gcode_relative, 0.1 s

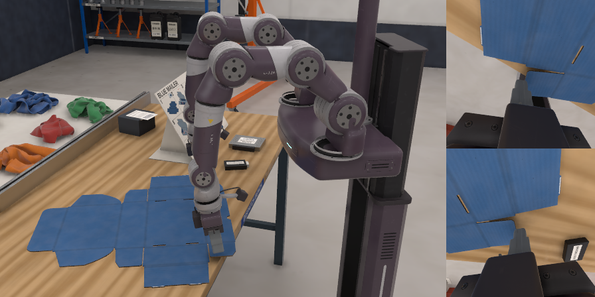R 362 -225 50, -16 0 -99, -1 -100 0, 0. L 365 212 51, -16 0 -99, -1 -100 0, 0. Base. Camera 466 1298 821, -10 -91 -41, -99 11 -1

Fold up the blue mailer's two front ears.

T1 G91 G1 X0.0 Y-0.8 Z-9.2
T2 G91 G1 X0.2 Y0.5 Z-9.4
